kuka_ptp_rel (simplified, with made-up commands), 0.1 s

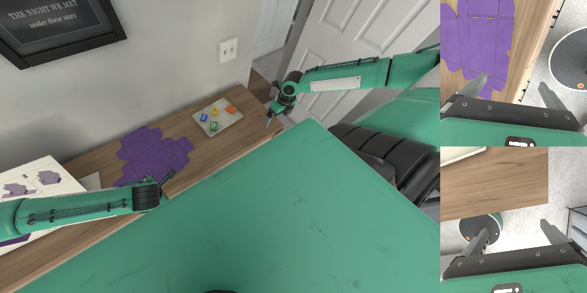R joints -29 92 -4 112 78 -59 26, 386 -534 145, 0 0 -100, 0 -100 0, 110. L joints 68 29 -117 127 29 -81 29, 383 87 101, 37 -1 -93, -92 -11 -36, 110. Torso joints 883. Base. Camera 110 -37 766, 41 -26 -87, -53 -85 0

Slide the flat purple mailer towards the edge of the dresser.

R: PTP_REL {A1 -0.05, A2 -0.08, A3 0.13, A4 -0.02, A5 -0.02, A6 -0.10, A7 -0.04}
L: PTP_REL {A1 -0.07, A2 -0.27, A3 0.05, A4 0.03, A5 0.78, A6 -1.38, A7 0.78}
